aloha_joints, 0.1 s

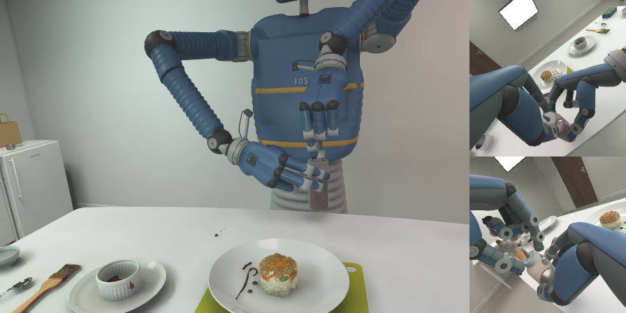R joints 94 23 39 96 -96 29 77, 593 93 135, -37 83 -43, 91 40 0, 51, tips 26 36 198, 42 112 200, 11 113 199, -18 69 90. L joints 128 21 41 126 55 49 -68, 589 98 218, -1 1 -100, -99 11 1, 21, tips 29 -42 198, 28 -106 200, 11 -72 102, -19 -69 90. Torso joints 462. Camera 1528 186 447, -91 -33 -25, -32 95 -7
[2.229, 0.370, 0.716, 2.202, 0.968, 0.859, -1.191, 0.13, 0.029, -0.042, 0.198, 0.028, -0.106, 0.200, 0.011, -0.072, 0.102, -0.019, -0.069, 0.090, 1.643, 0.409, 0.684, 1.672, -1.682, 0.515, 1.350, 0.33, 0.026, 0.036, 0.198, 0.042, 0.112, 0.200, 0.011, 0.113, 0.199, -0.018, 0.069, 0.090, 0.462]

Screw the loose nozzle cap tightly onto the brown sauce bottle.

[2.272, 0.458, 0.603, 2.177, 0.830, 0.490, -1.535, 0.04, 0.028, -0.048, 0.197, 0.029, -0.099, 0.199, 0.011, -0.072, 0.102, -0.019, -0.069, 0.091, 1.646, 0.409, 0.682, 1.673, -1.688, 0.519, 1.355, 0.23, 0.030, 0.066, 0.191, 0.040, 0.097, 0.196, 0.011, 0.100, 0.195, -0.018, 0.069, 0.090, 0.462]
